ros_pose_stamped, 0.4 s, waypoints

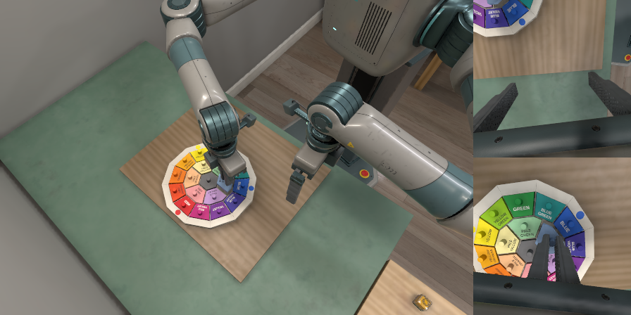R 619 52 67, -1 0 -100, 7 100 0, 11. L 486 208 157, 0 0 -100, -97 -26 0, 128. Base. Camera 796 368 808, -28 -41 -87, -80 61 -3
right_pose: {position: {x: 0.6190, y: 0.0524, z: 0.0671}, orientation: {x: -0.036, y: -0.999, z: 0.000, w: 0.003}}
right_gripper: {position: 0.0105}
left_pose: {position: {x: 0.4863, y: 0.2084, z: 0.1570}, orientation: {x: -0.794, y: 0.608, z: -0.001, w: 0.001}}
left_gripper: {position: 0.1280}
base: {forward: 0.0000, left: 0.0000, turn_left: 0.000}

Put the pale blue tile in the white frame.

right_pose: {position: {x: 0.6192, y: 0.0525, z: 0.0621}, orientation: {x: -0.036, y: -0.999, z: 0.000, w: 0.001}}
right_gripper: {position: 0.0003}
left_pose: {position: {x: 0.4862, y: 0.2086, z: 0.1569}, orientation: {x: -0.794, y: 0.608, z: 0.001, w: 0.000}}
base: {forward: 0.0001, left: 0.0000, turn_left: 0.000}
